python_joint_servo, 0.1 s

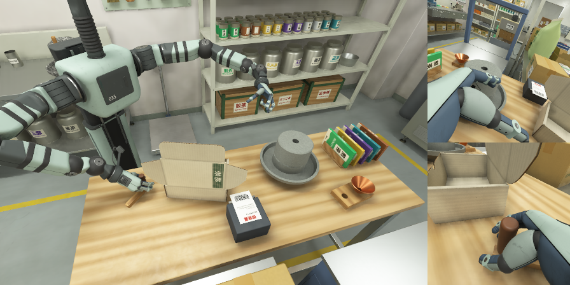R joints 114 58 16 131 -14 27 -35, 406 -156 35, 1 65 -76, 99 -12 -9, 38, tips 13 14 104, 20 65 106, 6 65 106, -9 34 55. L joints 99 55 61 54 -4 -55 -11, 638 319 234, -4 -92 -40, -100 3 4, 81, tips 13 11 103, 20 -85 106, 5 -89 105, -8 -34 55. Torso joints 709. Base. Camera 931 -432 747, -42 60 -68, 82 58 0
right.servo_j([1.990, 1.008, 0.284, 2.293, -0.250, 0.474, -0.615])
right.gripper.move(0.038)
right.move_thumb(0.013, 0.014, 0.104)
right.move_index(0.020, 0.065, 0.106)
right.move_middle(0.006, 0.065, 0.106)
right.move_ring(-0.009, 0.034, 0.055)
left.servo_j([1.733, 0.959, 1.056, 0.947, -0.074, -0.955, -0.196])
left.gripper.move(0.081)
left.move_thumb(0.013, 0.011, 0.103)
left.move_index(0.020, -0.085, 0.106)
left.move_middle(0.005, -0.089, 0.105)
left.move_ring(-0.008, -0.034, 0.055)
torso.move(0.709)
base.move(0.000, 0.000, 0.000)

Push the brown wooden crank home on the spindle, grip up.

right.servo_j([2.037, 1.035, 0.259, 2.301, -0.226, 0.451, -0.614])
right.move_middle(0.006, 0.065, 0.105)
left.servo_j([1.842, 1.028, 0.965, 1.202, -0.022, -0.769, -0.231])
left.gripper.move(0.073)
left.move_thumb(0.013, 0.002, 0.104)
left.move_index(0.020, -0.080, 0.106)
left.move_middle(0.005, -0.083, 0.105)
